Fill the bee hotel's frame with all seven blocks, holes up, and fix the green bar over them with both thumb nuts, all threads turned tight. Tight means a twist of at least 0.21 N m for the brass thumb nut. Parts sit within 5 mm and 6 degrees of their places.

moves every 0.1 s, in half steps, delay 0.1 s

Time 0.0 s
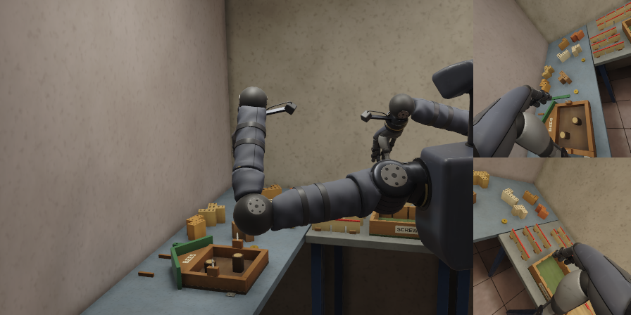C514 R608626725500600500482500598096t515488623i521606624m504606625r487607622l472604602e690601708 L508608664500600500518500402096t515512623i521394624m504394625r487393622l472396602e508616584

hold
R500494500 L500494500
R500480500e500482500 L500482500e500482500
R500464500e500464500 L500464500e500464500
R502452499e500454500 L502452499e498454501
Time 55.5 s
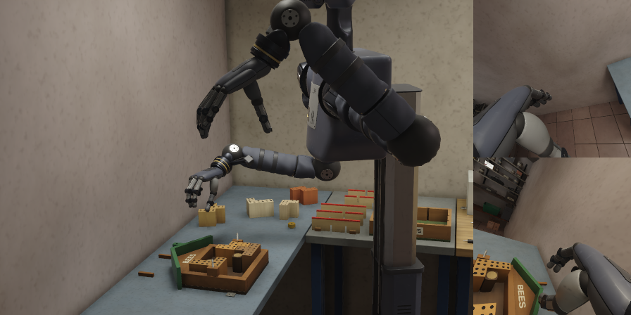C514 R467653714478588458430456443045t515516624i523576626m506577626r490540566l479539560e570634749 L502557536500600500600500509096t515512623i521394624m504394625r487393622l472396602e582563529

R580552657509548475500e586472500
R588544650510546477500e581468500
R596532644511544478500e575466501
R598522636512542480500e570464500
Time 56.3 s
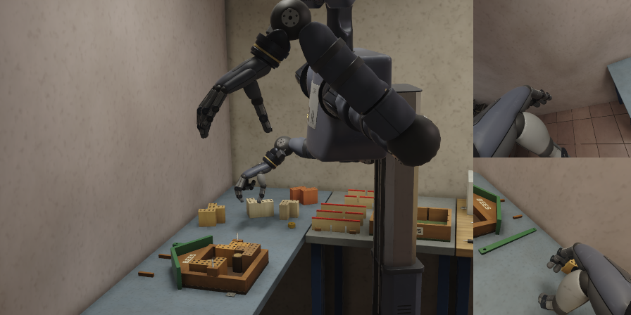C514 R506668778489598483401489499045t515516624i523576626m506577626r490540566l479539560e603619749 L502556536500600500600500508096t515512623i521394624m504394625r487393622l472396602e582563529

R578482581514524488500
R570480569512520489500
R562480558511518492500
R552482547510514493500
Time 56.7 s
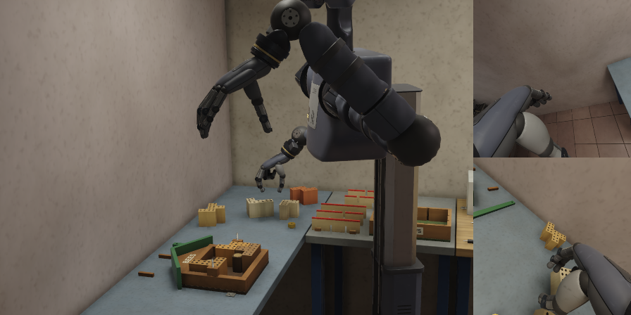C514 R524664796496600494402497517045t515516624i523576626m506577626r490540566l479539560e612613749 L502557536500600500600500509096t515512623i521394624m504394625r487393622l472396602e582563529

R539484536506510495500
R527488526504508495500e513482504
R517494516
R508498507502502499500
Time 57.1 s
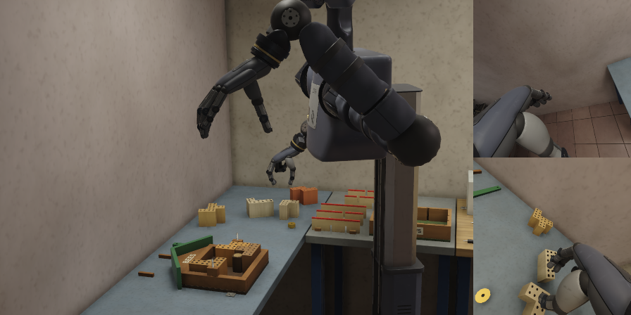C514 R533661805500600499403500526045t515516624i523576626m506577626r490540566l479539560e616608748 L502556536500600500600500509096t515512623i521394624m504394625r487393622l472396602e582563529

hold
hold
R497520499
R497542499
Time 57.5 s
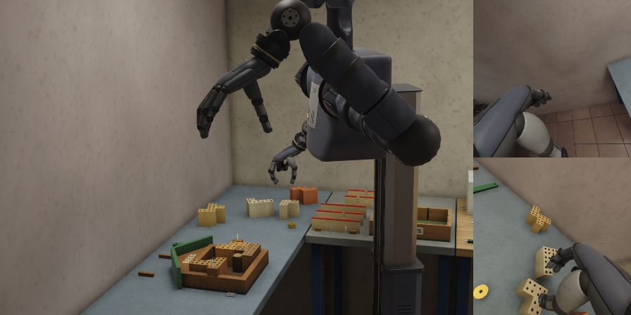C514 R534661806500600500404500527045t515516624i523576626m506577626r490540566l479539560e616608748 L502557536500600500600500509096t515512623i521394624m504394625r487393622l472396602e582563529

R500562500
R500568500
R500556500
R500536500
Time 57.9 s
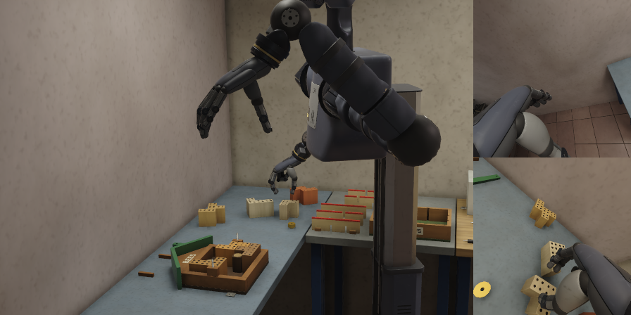C514 R534672806500600500404500527045t515516624i523576626m506577626r490540566l479539560e613612747 L502557536500600500600500509096t515512623i521394624m504394625r487393622l472396602e582563529

R500518500
hold
hold
hold
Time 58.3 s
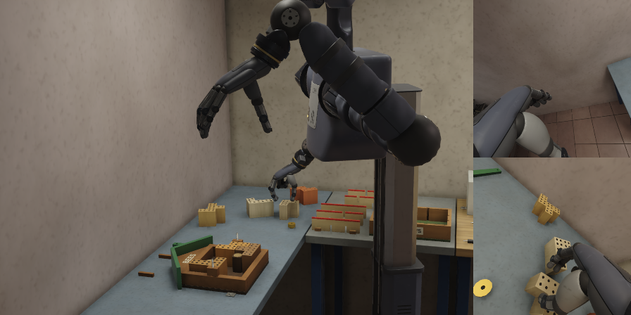C514 R534677806500600500404500527045t515516624i523576626m506577626r490540566l479539560e612613746 L502557536500600500600500509096t515512623i521394624m504394625r487393622l472396602e582563529

R500516500t500505500i500494500m500494500
R500530500
R499530498t500505500i500494500m500494500
R500522500t500504500i500494500m500494500
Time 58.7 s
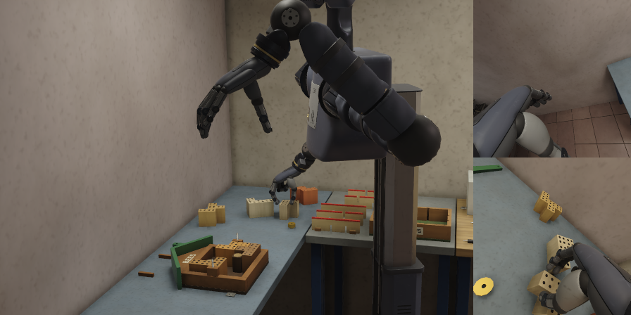C514 R534681806500600500404500527037t515520624i523571626m506572626r490540566l479539560e611614746 L502556536500600500600500509096t515512623i521394624m504394625r487393622l472396602e582563529

R500514500t500504500i500494500m500494500
Rt500504500i500493500m500494500
R500502500t500501500i500493500m500494500
Rt501506499i500497499m500497499
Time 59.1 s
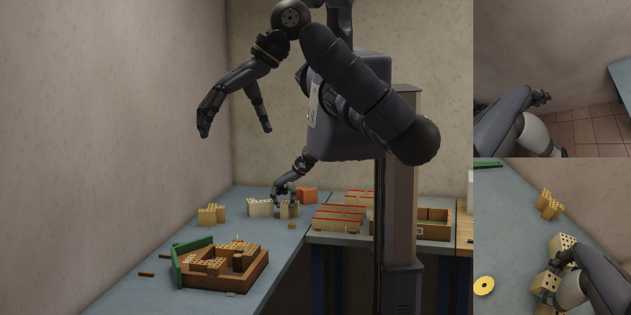C514 R534684806500600500404500527029t515523625i524566626m506566626r490540566l479539560e610615746 L502556536500600500600500509096t515512623i521394624m504394625r487393622l472396602e582563529

Rt502516496i499494497m500494497r500500497l500500498
Rt503525493i499490496m500491495
Rt502526492i498489496m500489495r500500497l501500497
R500494500i498487496m499488495r500500497l501501497
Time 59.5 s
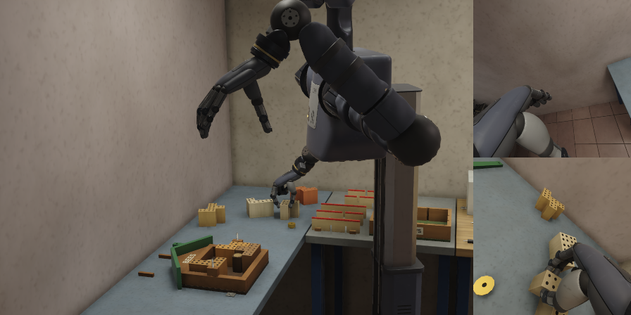C514 R534684806500600500404500527026t515524624i524565625m507565625r490540564l479539558e610615746 L502557536500600500600500509096t515512623i521394624m504394625r487393622l472396602e582563529

R500472500r500500497
R500446500502496499500r500500497l500500498
R499420494502476499500r500500497l500500498
R495406482500456500500e526458536
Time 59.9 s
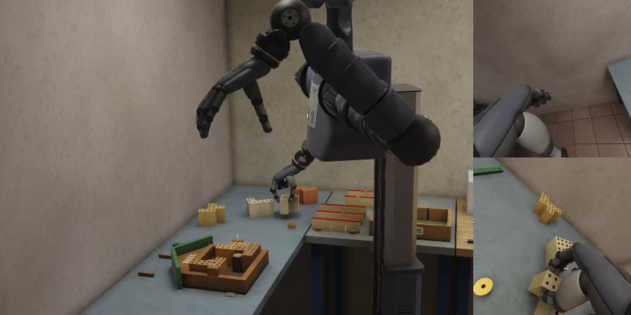C514 R534676805500600501403500524026t515525624i523565625m506565625r490540561l479539555e612613747 L502557536500600500600500509096t515512623i521394624m504394625r487393622l472396602e582563529

R489412461500446500500r500501497l500501498e512478523
R483428441500442500500e497500508
R477450422500440500500e491508500
R475472409500440500500r499501498l500501498e494502505
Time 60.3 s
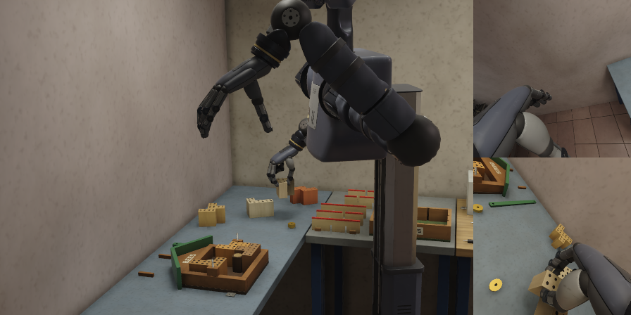C514 R532659796500600501401500484026t515525624i523565625m506565625r490541558l479540553e615608751 L502556536500600500600500509096t515512623i521394624m504394625r487393622l472396602e582563529

R474488403500440500500
R474496403498440501500
R474500403498440501500
R474502403500440500500r500501499l500501500
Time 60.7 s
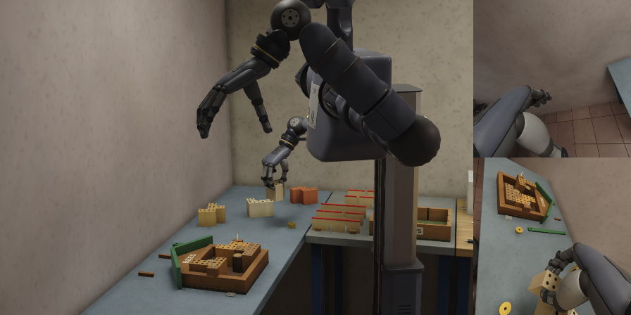C514 R526656775499600502418500442026t515525624i523565625m506565625r490542556l478541551e614608754 L502557536500600500600500509096t515512623i521394624m504394625r487393622l472396602e582563529

R471500402500440500500
R471500402498442501500
R474500403498442501500
R474500403500442500500e439518543
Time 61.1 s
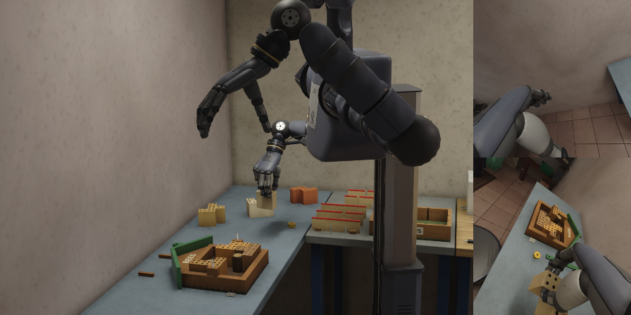C514 R520657754499600501451500413026t515525624i523565625m506565625r490543556l478542551e608608762 L502557536500600500600500509096t515512623i521394624m504394625r487393622l472396602e582563529

R471498402500440500500e424520549
R471498402498440501500e410514556
R472500404498442501500
R472500404498442501500
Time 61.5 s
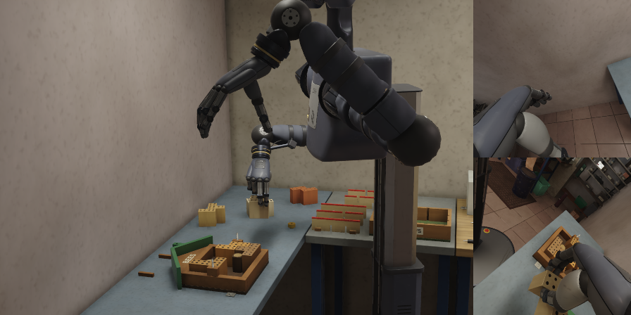C514 R515657732498600501494501400026t515525624i523565625m506565625r490543556l478542551e592611773 L502556536500600500600500509096t515512623i521394624m504394625r487393622l472396602e582563529

R474498403498442501500
R473498401498442501500e375548482
R471500402498442501500e373554456
R470498400497440499500e373546442
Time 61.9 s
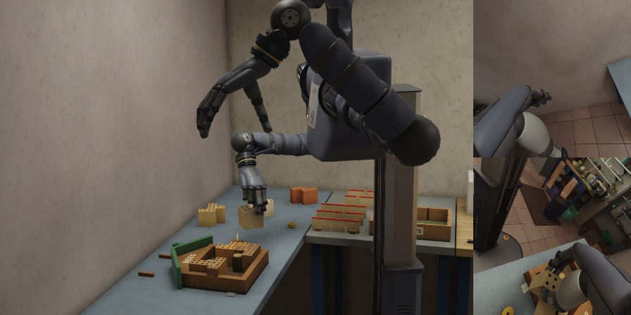C514 R509657712497600500537501407026t515525624i523565625m506565625r490543556l478542551e566619775 L502557536500600500600500509096t515512623i521394624m504394625r487393622l472396602e582563529

R473498401497440499500e366524446
R473498401498442501500e360502452
R474500403498442501500e359488447
R474504403498442501500e371486430
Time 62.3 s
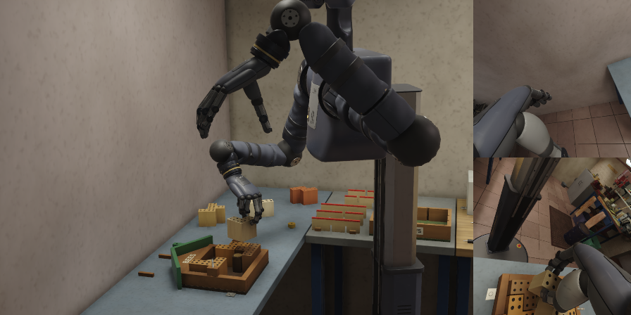C514 R503657690498600499574501433026t515525624i523565625m506565625r490543556l478542551e537625764 L502556536500600500600500509096t515512623i521394624m504394625r487393622l472396602e582563529

R475516409498444501500e388484421
R478526419497448499500e409480421
R487530446497466499500e441480447
R495530473498486501500e475490477
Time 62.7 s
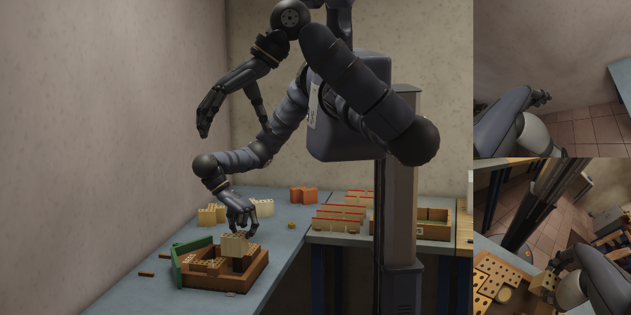C514 R498661672499600497594500467026t515525624i523565625m506565625r490543556l478542551e512621747 L502557536500600500600500509096t515512623i521394624m504394625r487393622l472396602e582563529

R499520494
hold
hold
hold
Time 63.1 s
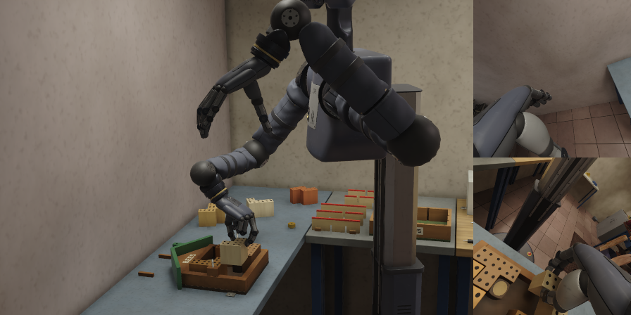C514 R498665670499600497595500470026t515525624i523565625m506565625r490543556l478542551e509620744 L502556537500600500600500509096t515512623i521394624m504394625r487393622l472396602e582563529

R502502499503502501500
R504508498503504501500
R504516498
R500524500
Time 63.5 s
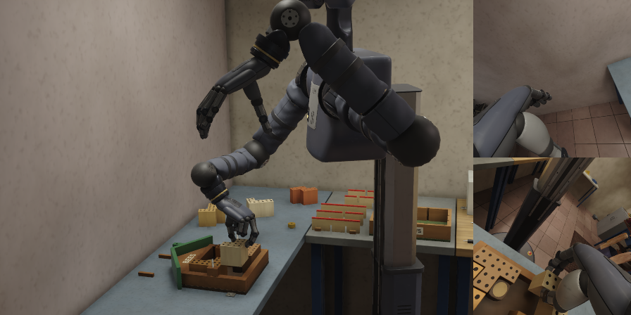C514 R498666670499600498595501468026t515525624i523565625m506565625r490543556l478542551e509620744 L502557536500600500600500509096t515512623i521394624m504394625r487393622l472396602e582563529

R496526502
R495524503
R495524503
R498524501
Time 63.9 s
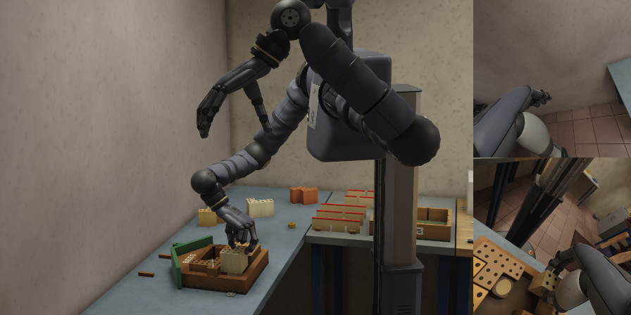C514 R497672670499600498595501468026t515525624i523565625m506565625r490543556l478542551e510621743 L502556536500600500600500509096t515512623i521394624m504394625r487393622l472396602e582563529

R501530497
R503532496
R503530496
R501524497
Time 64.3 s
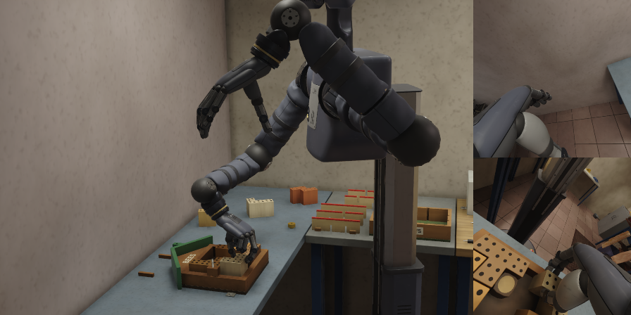C514 R497678669499600498595501468026t515525624i523565625m506565625r490543556l478542551e511622742 L502556536500600500600500509096t515512623i521394624m504394625r487393622l472396602e582563529

R501516497
R500508500
R500502500
hold
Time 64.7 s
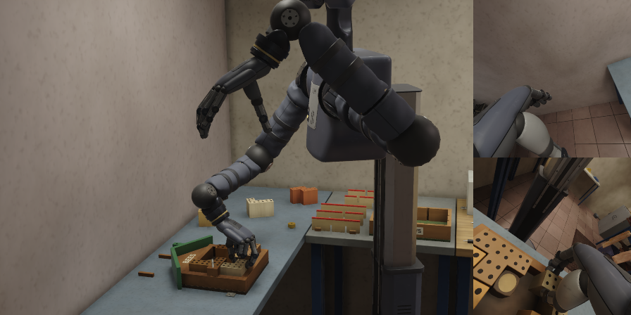C514 R498681669499600498595501468026t515525624i523565625m506565625r490543556l478542551e512623741 L502557536500600500600500509096t515512623i521394624m504394625r487393622l472396602e582563529

hold
R500500500502500499500t500513497i499494498m500494498
R500502500t499500500i500499500m500499500
R500500500t500499500i500502500m500502500
R501496502500502500500t500498500i500503500m500503500
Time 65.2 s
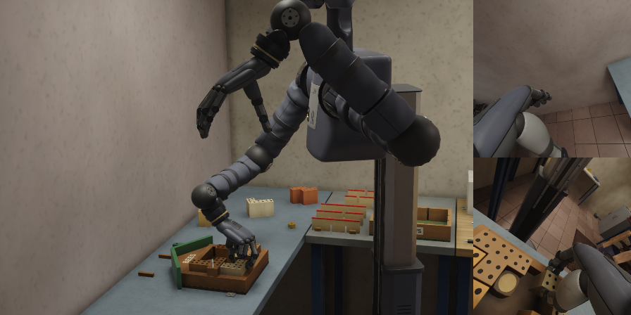C514 R498682669499600499595500468027t515524624i523565625m506566625r490543556l478542551e512623740 L502557536500600500600500509096t515512623i521394624m504394625r487393622l472396602e582563529

R499478507500510500500t500497500i500504500m500504500
R502460517498522501500t500493500i500509500m500509500r500499502l500499501
R506460537500538500500r500498506l501498505
R513470559500552500500t500497500i500506500r500499505l500498503
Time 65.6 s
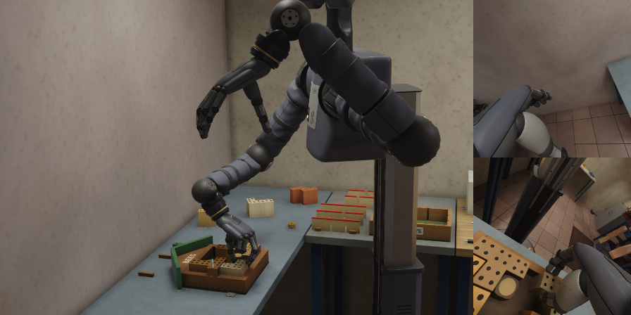C514 R498677670499600499592501460036t515520624i523570625m506571626r490542556l478542551e513623744 L502557536500600500600500509096t515512623i521394624m504394625r487393622l472396602e582563529

R512484570500560500500r500499503l501498505
R512494575500560500500r500500502l501499504
R513500577500560500500r500500502l501499504
R512500575500560500500r500500502l500500502
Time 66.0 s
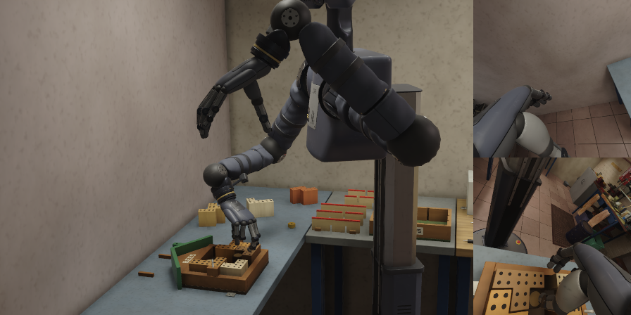C514 R500673685498600500568501426045t515517624i523576625m506576626r490541561l478539557e526620764 L502556536500600500600500508096t515512623i521394624m504394625r487393622l472396602e582563529

R512500575500560500500r500500502l500500502
R512500575500560500500r500500502
R512502575500560500500r500500502
R512502575500560500500r500500502
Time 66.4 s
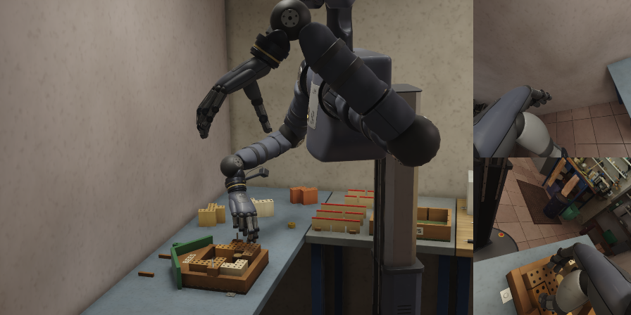C514 R503673701498600500528501404045t515517624i523576625m506576626r490541564l478539559e543611782 L502557536500600500600500508096t515512623i521394624m504394625r487393622l472396602e582563529

R512500575500560500500e565428556
R512500575500560500500e557422549
R512502575500560500500e547418543
R512502575500560500500e541420535
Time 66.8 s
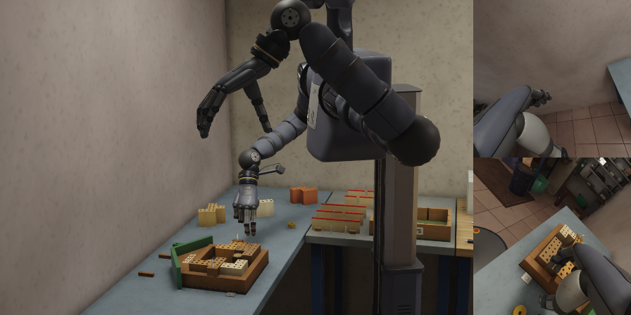C514 R505673717499600501483501401045t515517624i523576625m506576626r490541566l478539560e557595795 L502556536500600500600500508096t515512623i521394624m504394625r487393622l472396602e582563529

R514500574500558500500
R514500570500556500500
R514502570500558500500
R514502574500560500500
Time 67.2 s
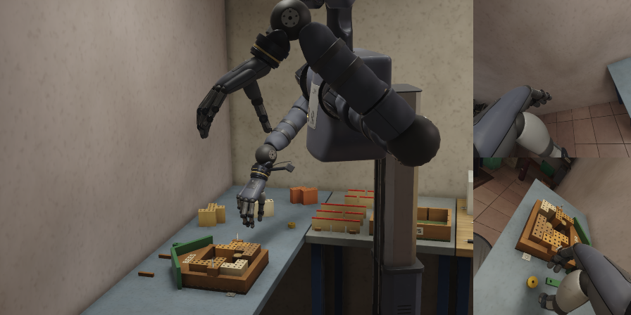C514 R507673733499600501443500418045t515517624i523576625m506576626r490541566l478539560e566580800 L502557536500600500600500509096t515512623i521394624m504394625r487393622l472396602e582563529

R516502578502562499500
R517502579502562499500
R517502579502562499500
R514504578502562499500
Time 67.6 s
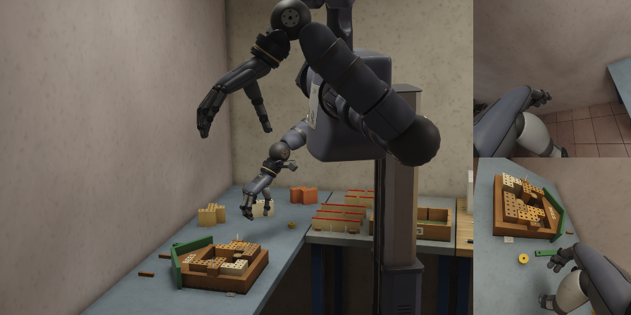C514 R510672749499600500413499451045t515517624i523576625m506576626r490541566l478539560e590582793 L502556536500600500600500509096t515512623i521394624m504394625r487393622l472396602e582563529

R513504577502562499500
R514504574502560499500
R514502574499560498500
R514502574499562498500
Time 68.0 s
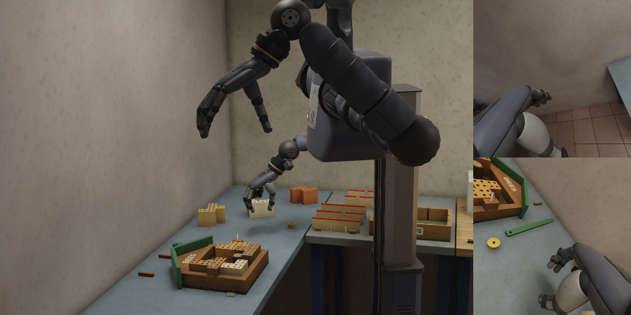C514 R513673766500600501400500494045t515517624i523576625m506576626r490541566l478539560e609591776 L502556536500600500600500509096t515512623i521394624m504394625r487393622l472396602e582563529

R514502574500562500500
R514502574502560499500
R511502573502560499500
R511502573500560500500
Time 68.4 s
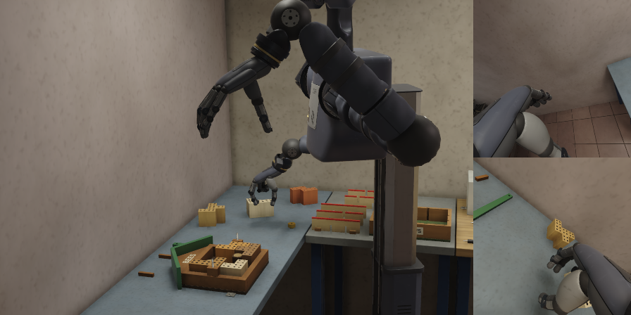C514 R516673782500600500408500538045t515517624i523576625m506576626r490541566l478539560e614603760 L502556536500600500600500509096t515512623i521394624m504394625r487393622l472396602e582563529

R511502573500560500500
R511502573500560500500
R511502573500560500500e454550477
R511502573502560499500e450542490
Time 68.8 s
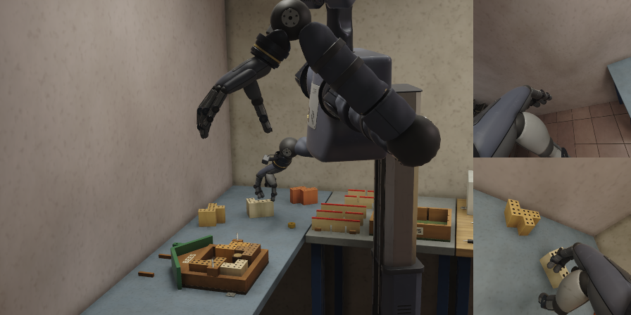C514 R518673798500600500434500575045t515517624i523576625m506576626r490541566l478539560e609616749 L502556536500600500600500509096t515512623i521394624m504394625r487393622l472396602e582563529

R510506571502558499500e444542496
R509512565500554500500e439540496
R506518546499540498500
R501522529501522497500
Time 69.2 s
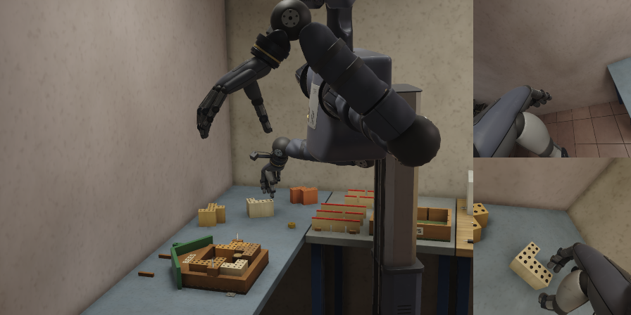C514 R521674814499600500471500596045t515517624i523576625m506576626r490541566l478539560e597624747 L502557536500600500600500509096t515512623i521394624m504394625r487393622l472396602e582563529

R499516512502510499500
R499506503
hold
hold
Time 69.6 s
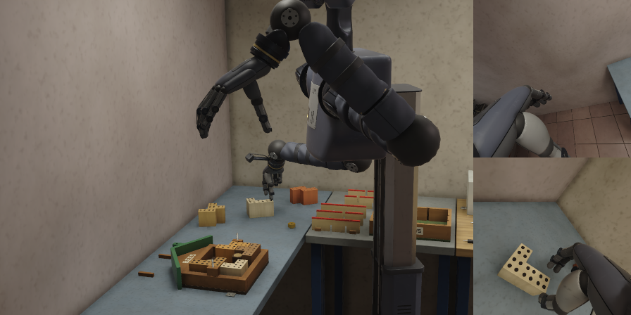C514 R521677817500600500482500598045t515517624i523576625m506576626r490541566l478539560e592627747 L502557536500600500600500509096t515512623i521394624m504394625r487393622l472396602e582563529

R500518500t500504500i500497500m501496500
R500532500t500505500i500495500m501495500
R499532498t500505500m500495500
R499524498t500505500i501495500m500494500
